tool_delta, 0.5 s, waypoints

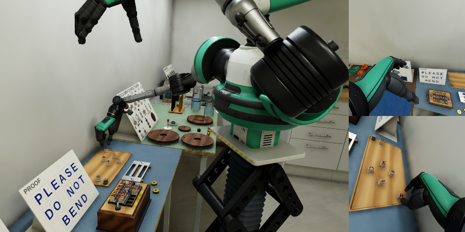R -314 557 1204, 1 100 -1, -63 0 -77, 10, tips 15 29 125, 15 64 126, 6 44 74, -10 40 66, -22 39 60. L -135 16 582, -12 94 33, 94 0 34, 96, tips 15 12 123, 21 -106 124, 4 -106 125, -13 -107 122, -28 -104 102. Base. Camera 611, 2 31 95, 100 -6 0

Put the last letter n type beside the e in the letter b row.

R497498501500499500499t500500500i500500500m500500500r500501499l501501499 L500500500 B500500500
